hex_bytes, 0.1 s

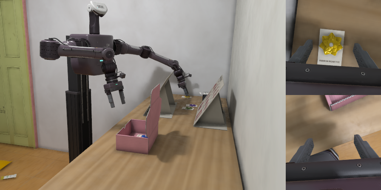R -132 352 1288, 26 95 -17, -54 0 -84, 85. L 403 469 2093, 41 91 -9, -20 0 -98, 85. Base. Camera 503, 0 23 97, 100 -2 0

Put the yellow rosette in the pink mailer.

8008008008008008003AF7EF7FF81A80080080039F800800800
